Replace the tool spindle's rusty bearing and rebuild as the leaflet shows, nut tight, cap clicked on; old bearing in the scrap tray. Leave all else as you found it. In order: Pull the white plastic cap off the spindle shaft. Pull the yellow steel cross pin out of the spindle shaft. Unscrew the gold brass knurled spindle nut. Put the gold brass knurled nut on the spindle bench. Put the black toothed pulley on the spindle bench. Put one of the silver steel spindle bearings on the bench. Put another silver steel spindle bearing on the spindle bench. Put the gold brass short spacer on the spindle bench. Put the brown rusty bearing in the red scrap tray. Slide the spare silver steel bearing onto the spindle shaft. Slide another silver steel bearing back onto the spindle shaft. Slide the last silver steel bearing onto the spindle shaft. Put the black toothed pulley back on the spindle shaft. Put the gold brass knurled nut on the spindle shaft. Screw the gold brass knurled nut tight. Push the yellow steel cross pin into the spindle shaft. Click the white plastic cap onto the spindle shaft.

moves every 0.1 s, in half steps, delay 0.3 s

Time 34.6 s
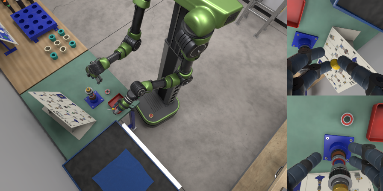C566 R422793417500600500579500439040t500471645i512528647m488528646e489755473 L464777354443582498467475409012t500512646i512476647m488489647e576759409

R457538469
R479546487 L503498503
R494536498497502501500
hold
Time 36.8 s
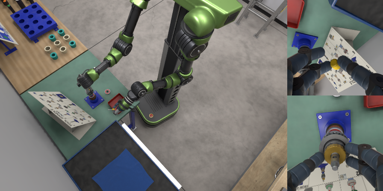C566 R409797401500600500567500426029t500476645i512522647m488523646e475744455 L464777354442582498467474409012t500512646i512476647m488489647e577759409

Ri500500499m500495500
Rm500498500
Rt500513496i500489496m500492497
Rt500522492i500482494m500485494
Rt500516495i500486496m500489496
Rt500517494i500485495m500488495
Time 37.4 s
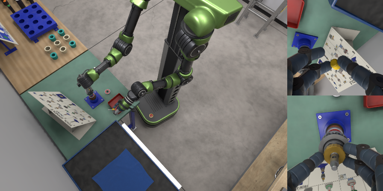C566 R409797401500600500567500426027t500475645i512520646m488518647e475744455 L464777354442582498467474409012t500512646i512476647m488489647e577759409

R504498501500498500500t500519492i500482493m500486494
R501498503500486500500t500521492i500480493m500484494
R501498503500474500500m500485494
R501498503500464500500
R501496503500460500500t500522491i500479492m500484494
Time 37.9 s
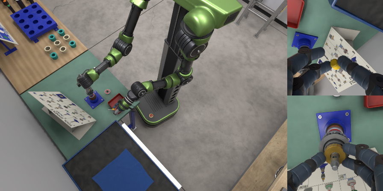C566 R409797401500600500567500426022t500478645i512519646m488516646e475744455 L464777354442582498467474409012t500512646i512476647m488489647e577759409

R501498503499458502500t500525489i500477491m500482493
R501498503499456502500t500528487i500474489m500480491
R501498503499456502500t500529486i500473488m500479490
R501498503499456502500
